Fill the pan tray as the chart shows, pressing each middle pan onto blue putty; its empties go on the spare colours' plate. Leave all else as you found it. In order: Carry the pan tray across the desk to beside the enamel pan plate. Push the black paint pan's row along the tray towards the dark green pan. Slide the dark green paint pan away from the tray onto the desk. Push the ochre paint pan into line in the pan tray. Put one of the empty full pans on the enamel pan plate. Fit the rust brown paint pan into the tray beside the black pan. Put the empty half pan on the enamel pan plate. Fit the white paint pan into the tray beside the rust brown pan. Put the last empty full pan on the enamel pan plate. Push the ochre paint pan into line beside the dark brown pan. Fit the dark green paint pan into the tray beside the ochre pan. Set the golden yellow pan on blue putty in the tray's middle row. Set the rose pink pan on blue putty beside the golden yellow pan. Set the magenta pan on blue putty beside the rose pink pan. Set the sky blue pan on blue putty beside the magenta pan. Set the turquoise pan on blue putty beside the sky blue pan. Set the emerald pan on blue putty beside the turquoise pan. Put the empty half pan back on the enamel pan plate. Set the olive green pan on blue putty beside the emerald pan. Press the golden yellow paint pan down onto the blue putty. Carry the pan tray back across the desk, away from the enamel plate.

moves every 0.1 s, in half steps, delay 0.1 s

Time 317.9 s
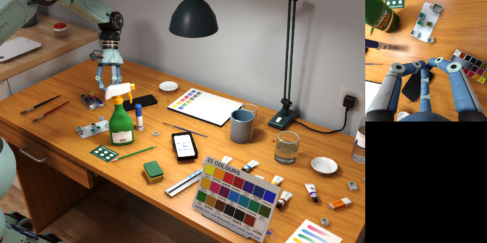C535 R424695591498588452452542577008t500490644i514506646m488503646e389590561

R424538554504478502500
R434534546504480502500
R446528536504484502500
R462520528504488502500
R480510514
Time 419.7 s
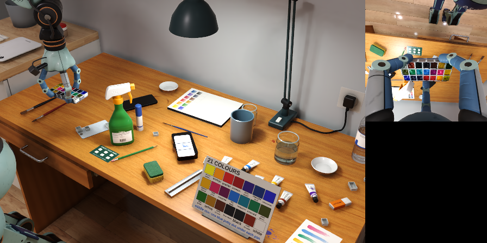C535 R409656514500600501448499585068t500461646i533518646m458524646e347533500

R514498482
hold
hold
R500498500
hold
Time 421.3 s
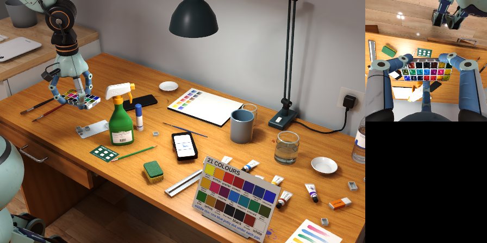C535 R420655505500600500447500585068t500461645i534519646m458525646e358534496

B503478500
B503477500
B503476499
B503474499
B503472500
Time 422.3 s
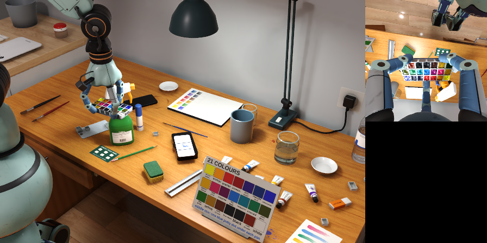C535 R446656491500600500447500585068t500461645i534519646m458525646e383534483

B504465500
B504464500
B504464499
B505463499
B505462500
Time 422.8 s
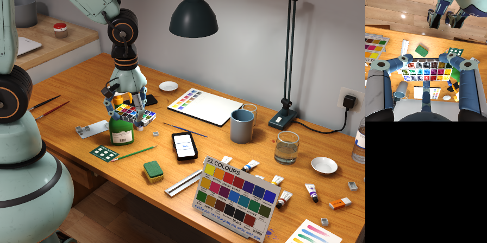C535 R464656482500600500447500585068t500461645i534519646m458525646e401534474

B505461500
Rm516492497 B505461500
B505460500
B504459500
B504459500
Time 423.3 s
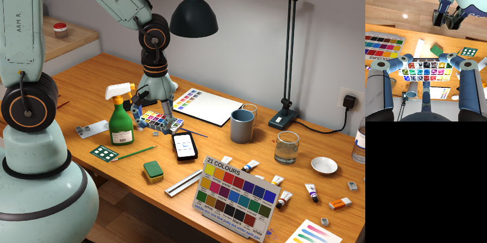C535 R483656473500600500447500585068t500461645i534519646m458525646e420534465

B505460500
B505461499
B505460499
B505460500
B505461500
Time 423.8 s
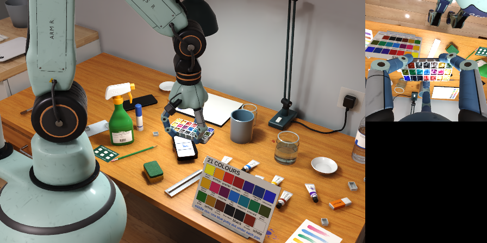C535 R503656462500600500447500585068t500461645i534519646m458525646e440534454

B504461500
B504461500
B505462500
B505463500
B504464500
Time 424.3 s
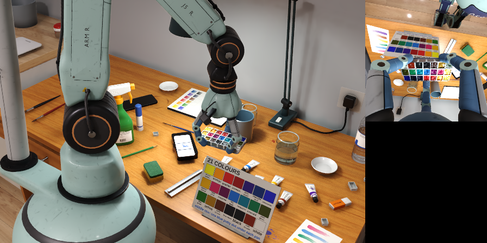C535 R522656452500600500447500585068t500461645i534519646m458525646e459534444

B504464499
B504465499
B504466500
B504467500
B504468500
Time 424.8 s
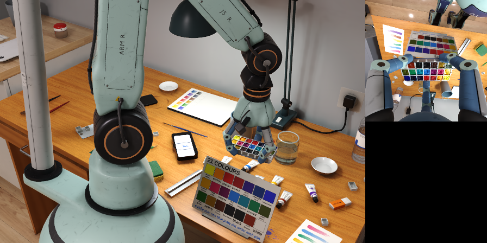C535 R540656443499600500447500585068t500461645i534519646m458525646e477534435

B504470500
B503471500
B503473500
B503475500
B503476500
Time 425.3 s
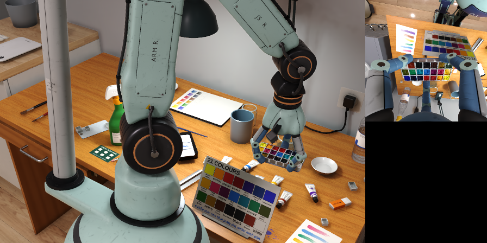C535 R555656435499600500447500585068t500461645i534519646m458525646e492534428

B503477499
B503479499
B502480500
B502482500
B502484500
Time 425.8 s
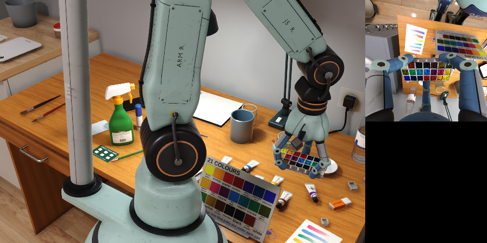C535 R566656430499600500447500585068t500461645i534519646m458525646e503534422

B502486500
B501488500
B501490500
B501491500
B501493500
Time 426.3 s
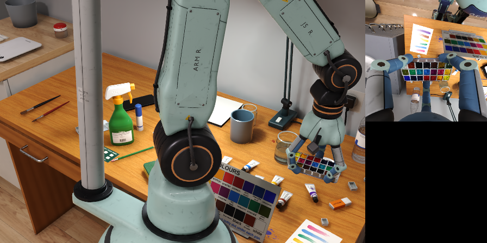C535 R572656426499600500447500585068t500461645i534519646m458525646e510534419

B501495500
hold
hold
hold
R504502516
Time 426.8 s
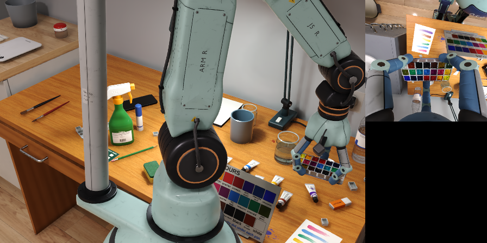C535 R574656425499600500447500585068t500461645i534519646m458525646e512534418

R510504536
R515506558500502500500
R519508576
R523510592502502500500
R527512602502504500500m516491497
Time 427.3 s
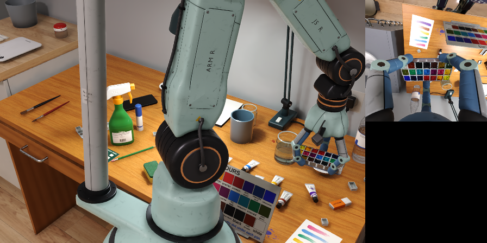C535 R577657437500600499448501586068t500461645i534519646m458525646e517535420

R527512604
R527512606502504500500
R527514608
R527514604502502498500m516492497
R529516604502504498500
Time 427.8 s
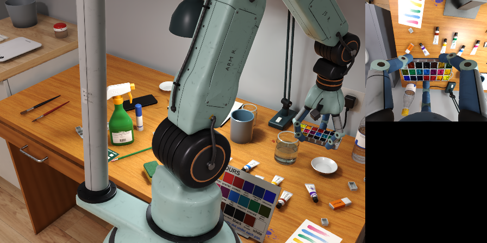C535 R585661466499600499451500587068t500461645i533519646m458524646e530540431

R529518604502504500500
R529520604502504500500
R531522602
R531526602502502500500
R531530600502504500500
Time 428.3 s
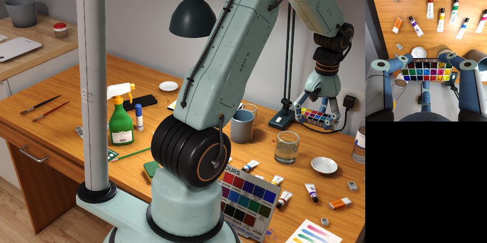C535 R592666494500600499454501589068t500461645i533519646m458524646e541552447

R533540598
R533548592502504498500
R531562580
R529576570502504498500
R525588554
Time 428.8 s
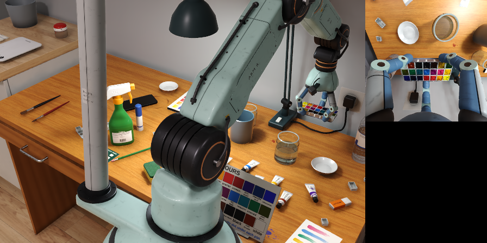C535 R601678520499600499457501590068t500461645i533519646m458524646e552572464

R520596540502502500500
R516594526502504500500
R514584516502504498500
R510564508
R506544504
